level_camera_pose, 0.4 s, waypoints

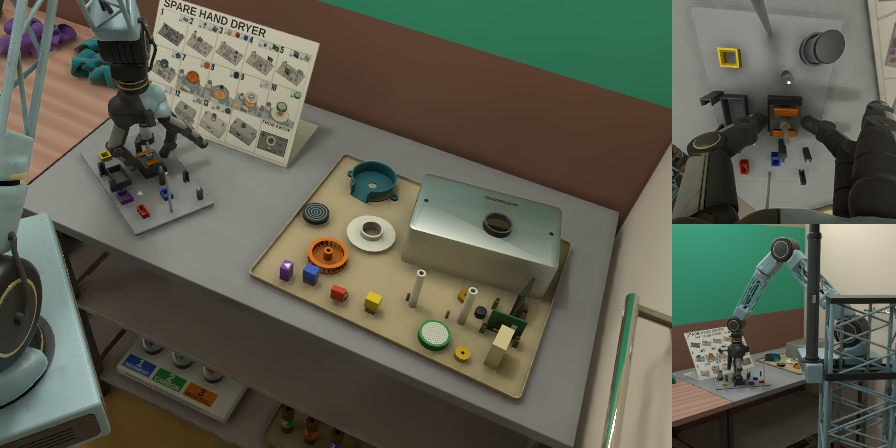R -317 926 1064, 4 100 2, 80 -4 59, 47, tips 0 -36 176, 30 111 168, 0 34 178, -30 113 166. Base. Camera 1823, 7 72 69, 100 -9 0
R421732516504600502580496559047t500500500i500500500m500500500r500500500 B500500500

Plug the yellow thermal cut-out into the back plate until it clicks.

R421716516504600502580496559047t500499500i500508493r500512490
